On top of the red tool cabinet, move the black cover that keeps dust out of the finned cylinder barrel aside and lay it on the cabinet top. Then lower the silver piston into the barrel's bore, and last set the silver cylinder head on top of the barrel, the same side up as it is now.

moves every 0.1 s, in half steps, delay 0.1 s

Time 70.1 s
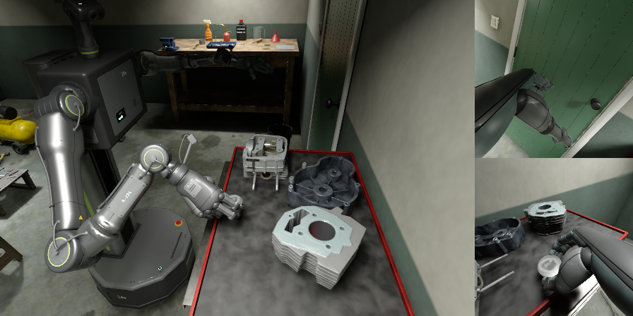C535 R492641391554577535554500416050t518518648i528586649m507585649r488549570l474549563e388653361 L529616617563548438424518437114t518513647i525376648m505376649r485375645l467377622e402616674

hold
R498500500
Rr499502499
hold
hold
R500474498
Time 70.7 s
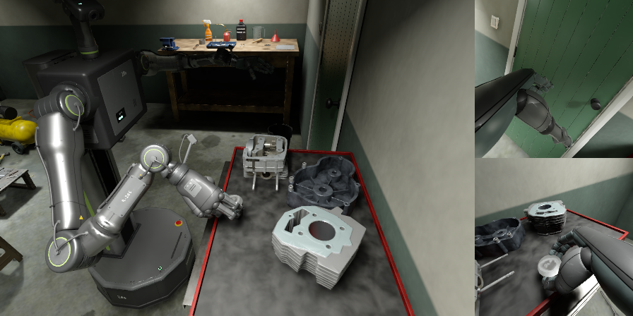C535 R492641391554577535554500416050t518518648i528586649m507585649r488551567l474550561e389653361 L529616617563547438424518437114t518513647i525376648m505376649r485375645l467377622e402616674

R503446495
R517414484
R534398472498500502500
R557394452497500505500
R574400440495500507500
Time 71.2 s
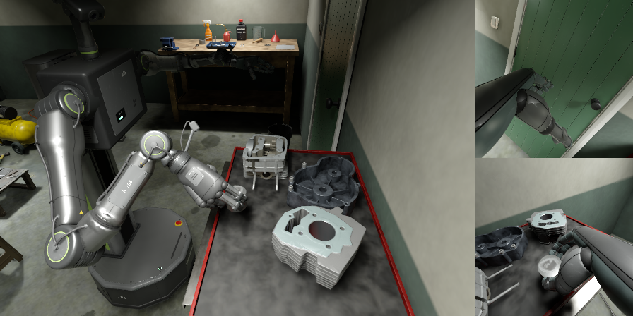C535 R496628388553577534554500416050t517518648i528586649m507585649r488551567l474550561e394643357 L529616617563547438424518437114t518513647i525376648m505376649r485375645l467377622e402616674

R585408431495500507500
R590416428494500508500
R595428423494500508500
R600444419493500506500
R606464416493502506500
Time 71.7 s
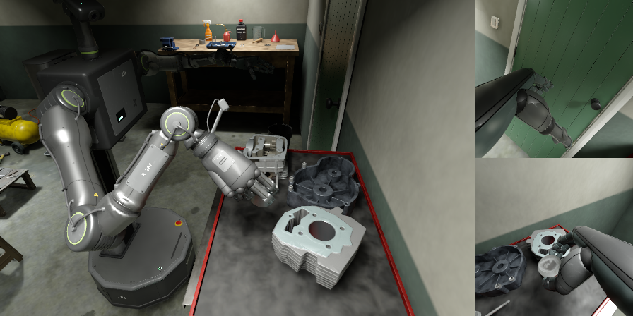C535 R514611374548582532555501416050t517518648i528586649m507585649r488551567l474550561e412627357 L529616617563548438424518437114t518513647i525376648m505376649r485375645l467377622e402616674

R607482414493502506500
R604498419494502508500
R597508422494502508500
R578512437493502506500
R559510452
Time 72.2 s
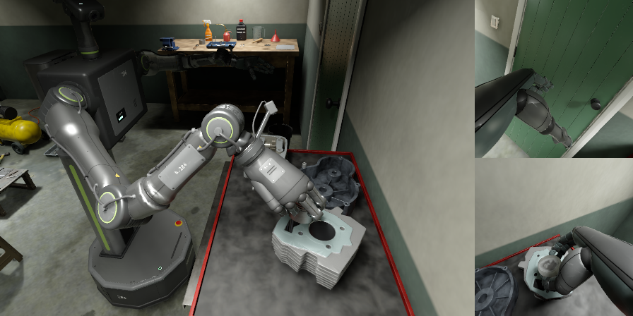C535 R536608357542586530555502416050t517518648i528586649m507585649r488551567l474550561e429617365 L529616617563548438424518437114t518513647i525376648m505376649r485375645l467377622e402616674

R533508472
R515504486496502499500
hold
hold
R498498500
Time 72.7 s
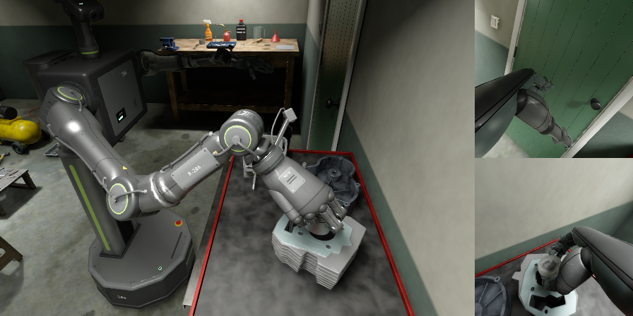C535 R543610352542587527554500416050t517518648i528586649m507585649r488551567l474550561e435613369 L529616617563548438424518437114t518513647i525376648m505376649r485375645l467377622e401616674

hold
R503502503498502500500
R512512508497502503500
R521520512495500505500
R524522513495500507500
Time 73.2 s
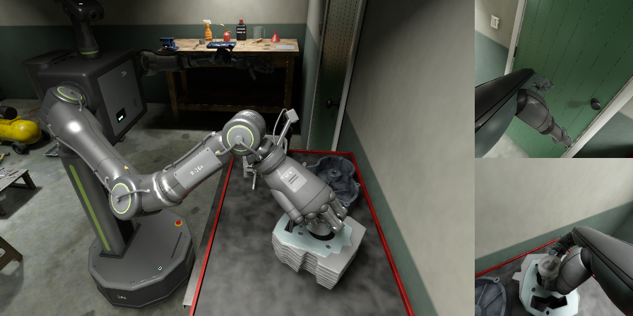C535 R544611352541587526554500416050t517518648i528586649m507585649r488551567l474550561e436614370 L529616617563548438424518437114t518513647i525376648m505376649r485375645l467377622e402616674

R519522512
R510522508
R502518502
R500514500
R502508502t504537491i498481496r500501499
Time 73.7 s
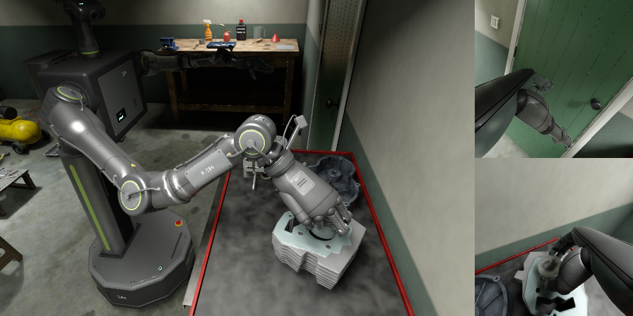C535 R547616354539589524554500416050t517518648i528586649m507585649r488551567l474550561e440615375 L529616617562548438424518437114t518513647i525376648m505376649r485375645l467377622e402616674

R505504505
R507504505
R507504503502500498500
R502502502503500493500
R498504500506500490500
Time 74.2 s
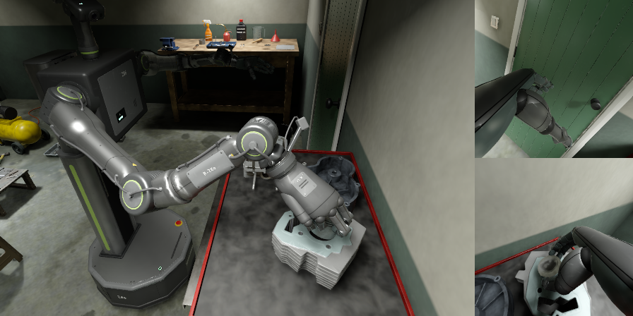C535 R548617355539589525554500416050t518517648i528585650m507584648r488552567l474550561e440615376 L529616617562547438424518437114t518513647i525376648m505376649r485375645l467377622e402616674

R495506497509500486500
R490508494512500481500
R488510492514500478500
R486510491514500478500
R486512491512500481500
